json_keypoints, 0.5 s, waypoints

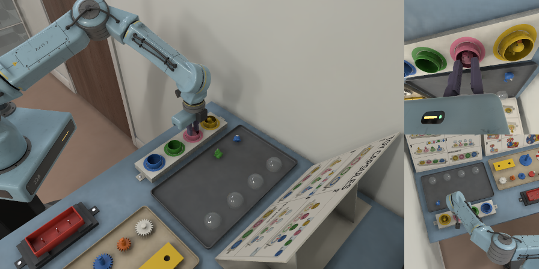R 621 192 53, 0 -1 -100, 59 81 0, 17. Base. Camera 755 -503 742, -11 69 -71, 99 15 -1
{"arm": {"points": [621.0, 192.6, 173.3, 610.3, 176.7, 53.4, 632.3, 206.9, 53.3]}, "base": [0.0, 0.0, 0.000]}

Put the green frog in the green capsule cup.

{"arm": {"points": [622.4, 194.5, 181.3, 610.1, 176.6, 61.3, 635.9, 211.6, 61.3]}}
